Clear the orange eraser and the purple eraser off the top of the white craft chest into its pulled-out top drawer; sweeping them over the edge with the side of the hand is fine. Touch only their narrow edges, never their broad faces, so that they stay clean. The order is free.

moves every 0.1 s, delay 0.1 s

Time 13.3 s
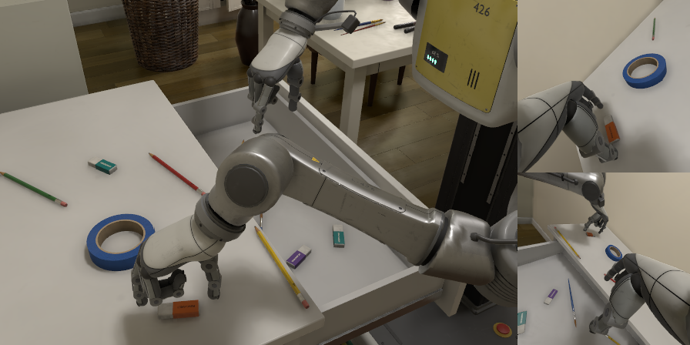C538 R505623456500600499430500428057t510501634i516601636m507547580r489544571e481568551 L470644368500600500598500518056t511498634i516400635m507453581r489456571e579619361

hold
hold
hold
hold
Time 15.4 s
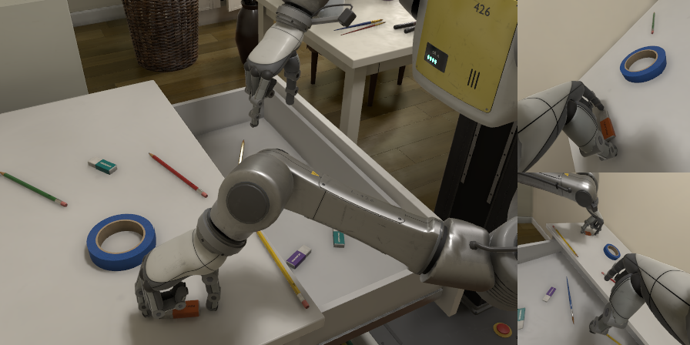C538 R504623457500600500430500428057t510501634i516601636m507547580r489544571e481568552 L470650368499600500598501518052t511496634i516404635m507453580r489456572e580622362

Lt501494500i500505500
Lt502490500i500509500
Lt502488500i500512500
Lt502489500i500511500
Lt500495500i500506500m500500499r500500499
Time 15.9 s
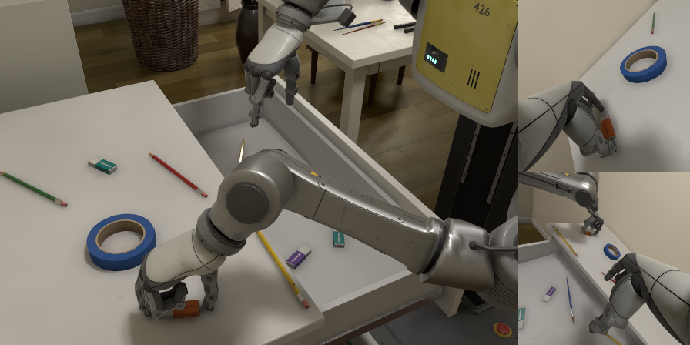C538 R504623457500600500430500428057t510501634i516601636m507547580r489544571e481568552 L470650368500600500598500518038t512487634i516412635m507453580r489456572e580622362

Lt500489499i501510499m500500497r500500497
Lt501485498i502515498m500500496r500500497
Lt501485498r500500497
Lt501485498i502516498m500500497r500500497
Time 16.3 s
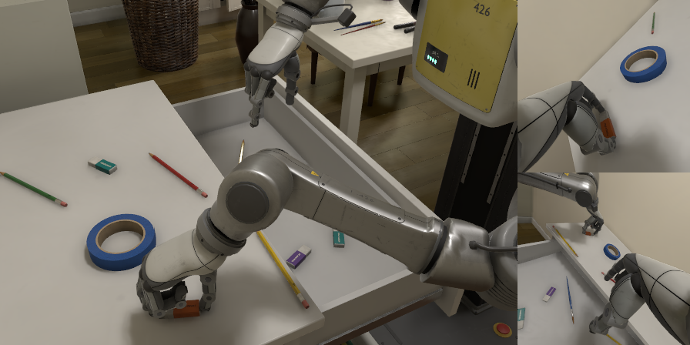C538 R504623457500600500430500428057t510501634i516601636m507547580r489544571e481568552 L470650368500600500598500518034t513484634i516414635m507453577r489456568e580622362

Lt500485498i501516498m500500497r500500497
L501500501t500485498m500500497r500500497
L501499501t500485498m500500497r500499497
L501495501t500485498m500500497r500499497
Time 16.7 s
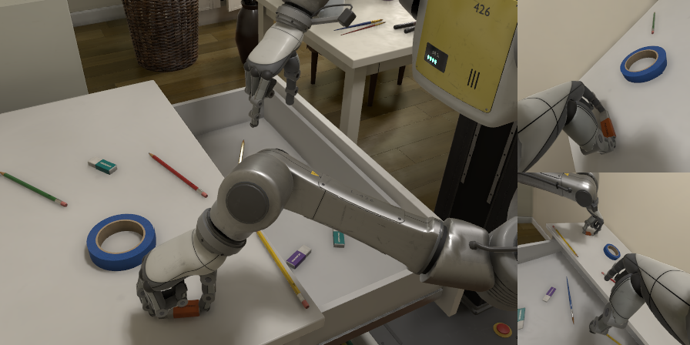C538 R504623457500600500430500428057t510501634i516601636m507547580r489544571e481568552 L470650368500600500598500518034t513484634i516414635m507453573r489456565e580622362

L501490501t501485498m500500497r500499497
R501499500 L502484501t501485498m500500497
L502482501t501485498m500499497r500499498
L504483502t500485498
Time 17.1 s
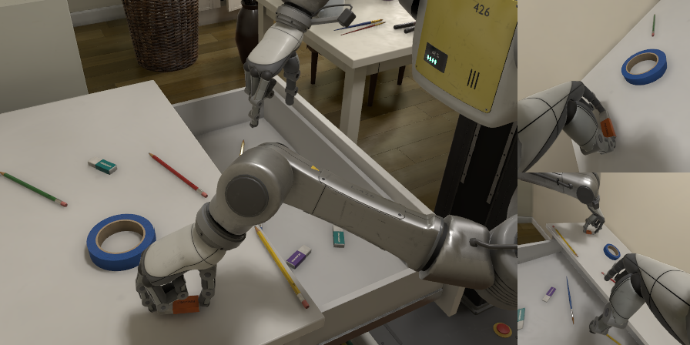C538 R504623456500600500430500428057t510501634i516601636m507547580r489544571e481568552 L470646368500600500598500518034t513484634i516414635m507453569r489455561e580619361

L505486503t500485498m500498499r500498499e500491498
L504491502t500485498
Lt500485498
Lt500485498
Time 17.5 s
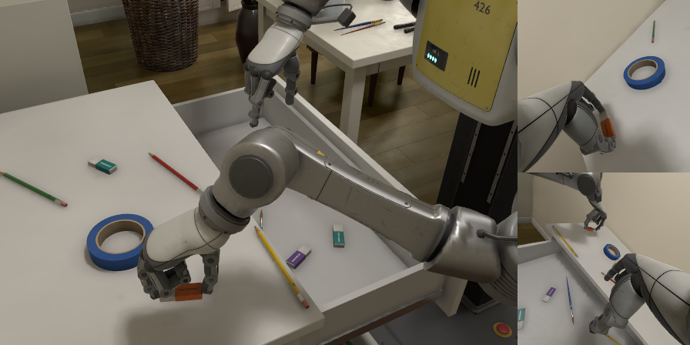C538 R504623456500600500430500428057t510501634i516601636m507547580r489544571e481567552 L471641368500600500598500518035t513484634i516414635m507451568r489453560e580617360

Lt500485498
L501498502499501500500t500485498
L507495505499505500500t500485498
L514492510500509500500t500485498
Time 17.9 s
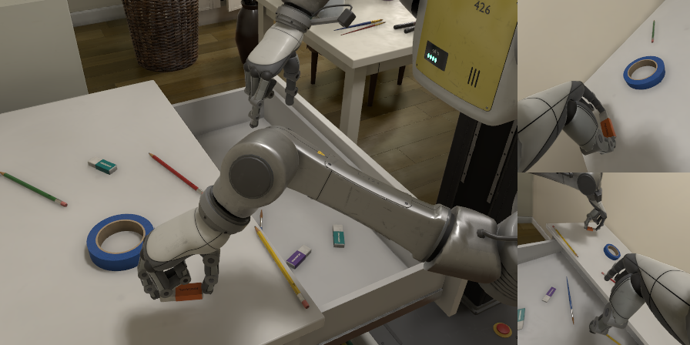C538 R504623456500600500430500428057t510501634i516601636m507547580r489544571e481567552 L472641369500600499599500516036t513484634i516414635m507451568r489453560e581616360

L521491514501513500500t500485498
L526490518500517500500t500485498
L531492522500519500500t500485498
L534493525501519500500t500485498
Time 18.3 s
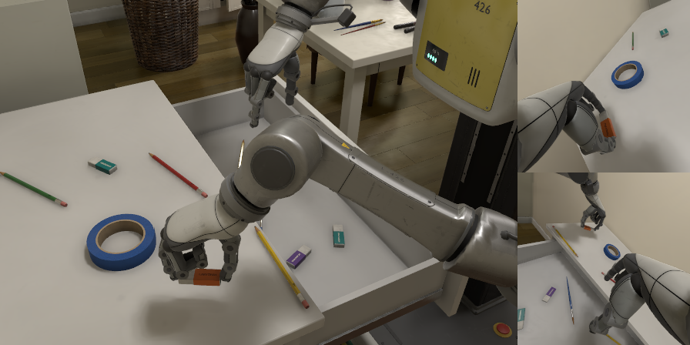C538 R504623456500600500430500428057t510501634i516601636m507547580r489544571e481567552 L481638375499600499600501495036t513484634i516414635m507451568r489453560e589616355

L537495526501519499500t500485498
L538496527500519499500t500485498
L537498527500519499500t500485498
L537500527501520499500t500485498
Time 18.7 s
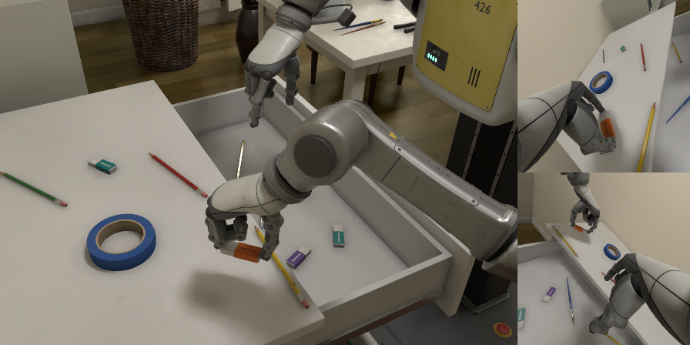C538 R504623456500600500430500428057t510501634i516601636m507547580r489544571e481567552 L496636386499600499595501468036t513484634i516414635m507451568r489453560e599616351

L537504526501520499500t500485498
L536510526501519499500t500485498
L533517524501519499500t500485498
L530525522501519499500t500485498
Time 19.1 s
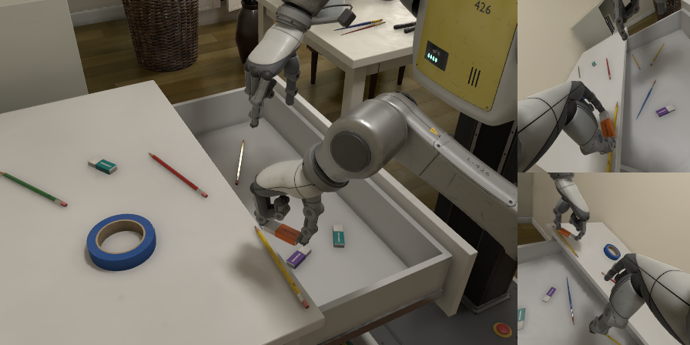C538 R504623456500600500430500428057t510501634i516601636m507547580r489544571e481567552 L511639397499600499582500443036t513484634i516414635m507451568r489453560e608618349

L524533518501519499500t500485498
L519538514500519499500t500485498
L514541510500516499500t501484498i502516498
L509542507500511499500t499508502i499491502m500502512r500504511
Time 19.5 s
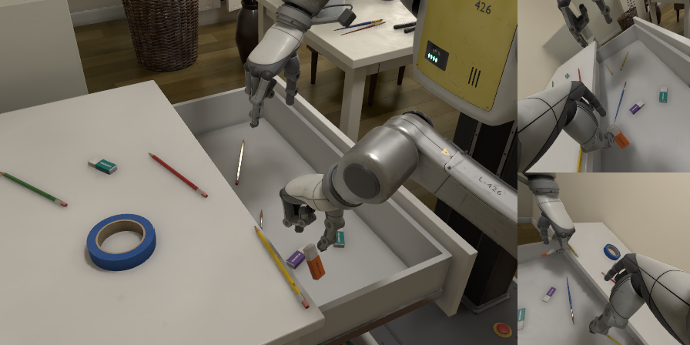C538 R504623456500600500430500428057t510501634i516601636m507547580r489544571e481567552 L520653403499600499563500423015t515471632i517429633m507451568r489453560e613624351

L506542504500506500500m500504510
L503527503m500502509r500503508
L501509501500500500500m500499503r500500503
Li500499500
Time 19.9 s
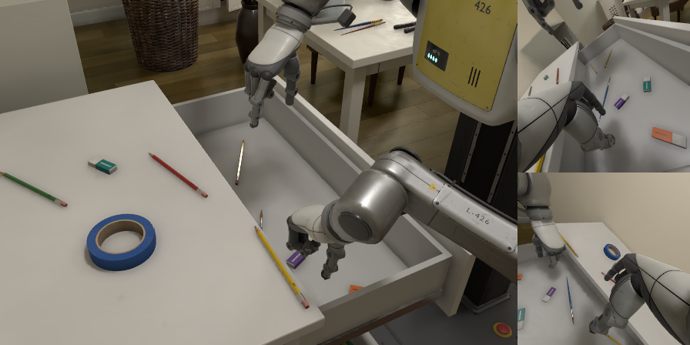C538 R504623456500600500430500428057t510501634i516601636m507547580r489544571e481567552 L522668405499600500557500418028t513480635i516419636m507454579r489457571e615630353

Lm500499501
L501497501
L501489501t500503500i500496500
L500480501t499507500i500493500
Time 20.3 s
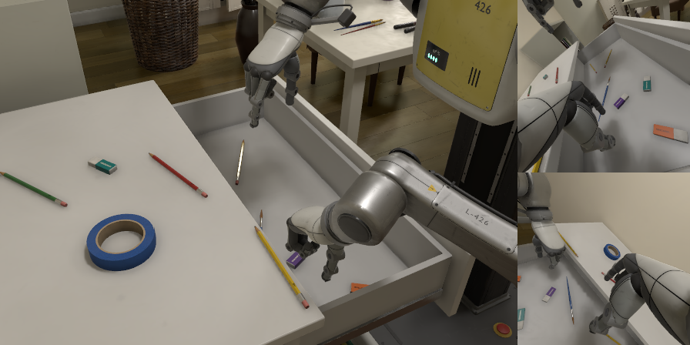C538 R504623456500600500430500428057t510501634i516601636m507547580r489544571e481567552 L522667405500600500557500418030t513481635i516418636m507453580r489457572e615629353

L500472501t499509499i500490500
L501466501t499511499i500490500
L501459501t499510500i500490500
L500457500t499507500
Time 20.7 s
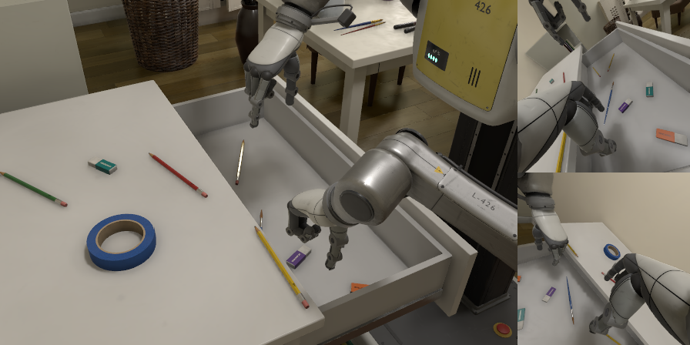C538 R504623456500600500430500428057t510501634i516601636m507547580r489544571e481567552 L522655405500600500557500418047t512492634i516406636m507453580r489457572e613622350

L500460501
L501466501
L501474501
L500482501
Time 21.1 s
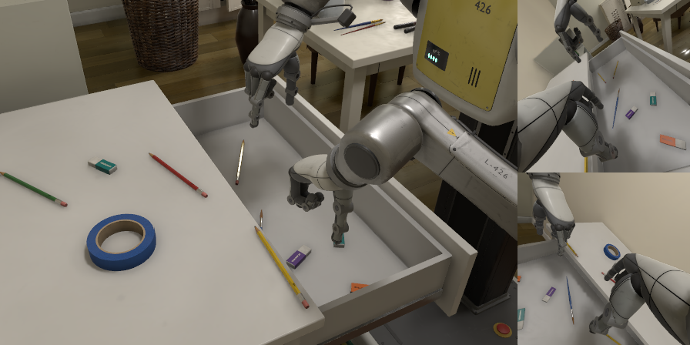C538 R504623456500600500430500428057t510501634i516601636m507547580r489544571e481567552 L522639405500600499557500418054t511497634i516401636m507453580r489457572e610614348

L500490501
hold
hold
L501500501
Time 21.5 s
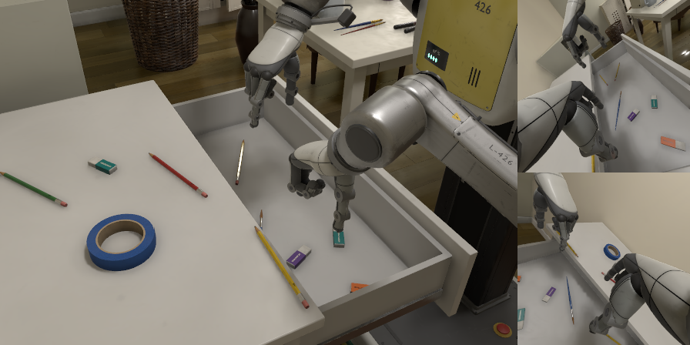C538 R504623456500600500430500428057t510501634i516601636m507547580r489544571e481567552 L522635405500600500557500418054t511497634i516401636m507453580r489457572e609613348

hold
L501500501
hold
L501500501
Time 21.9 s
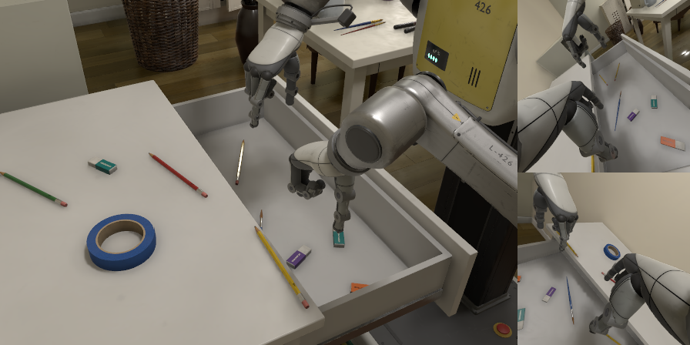C538 R504623456500600500430500428057t510501634i516601636m507547580r489544571e481567552 L522636405500600500557500418054t511497634i516401636m507453580r489457572e609613348

hold
hold
hold
hold
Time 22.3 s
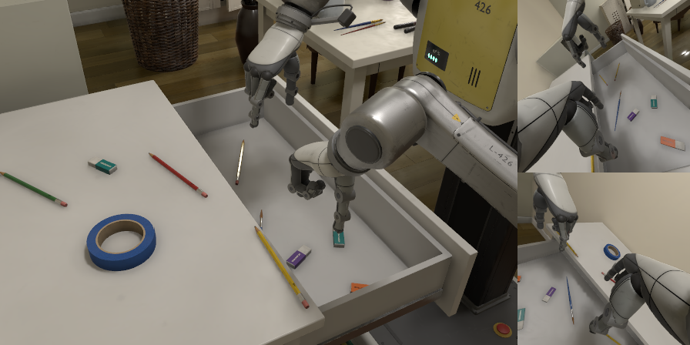C538 R504623456500600500430500428057t510501634i516601636m507547580r489544571e481567552 L522636405500600500557500418054t511497634i516401636m507453580r489457572e609613348

done
